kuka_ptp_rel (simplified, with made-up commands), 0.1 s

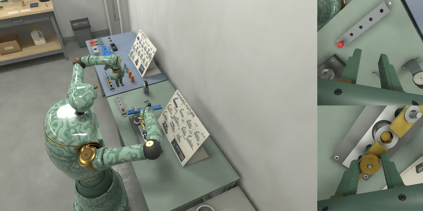R joints 116 27 -106 110 -106 93 -90, 440 -86 112, 0 0 -100, 61 79 0, 37. L joints 145 78 -116 119 151 -126 35, 385 378 212, 0 0 -100, 77 64 0, 30. Torso joints 283. Base. Camera 182 -898 1252, 26 65 -71, 92 -39 -2

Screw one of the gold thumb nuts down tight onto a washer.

R: PTP_REL {A1 0.07, A2 -0.07, A3 -0.15, A4 0.00, A5 -0.05, A6 0.01, A7 -0.72}
